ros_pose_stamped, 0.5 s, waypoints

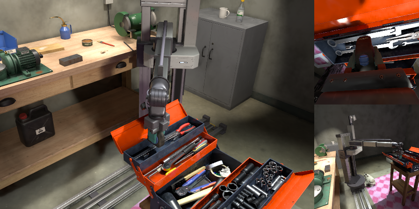R 878 -67 226, 0 -1 -100, -68 73 0, 32. Base. Camera 1835 -116 950, -86 4 -51, 3 100 4
pose: {position: {x: 0.8782, y: -0.0672, z: 0.2257}, orientation: {x: 0.368, y: -0.930, z: 0.002, w: 0.002}}
gripper: {position: 0.0318}
base: {forward: 0.0000, left: 0.0000, turn_left: 0.000}

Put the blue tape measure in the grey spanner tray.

pose: {position: {x: 0.8784, y: -0.0672, z: 0.1884}, orientation: {x: 0.368, y: -0.930, z: 0.002, w: 0.002}}
gripper: {position: 0.0013}
base: {forward: 0.0001, left: -0.0001, turn_left: 0.000}
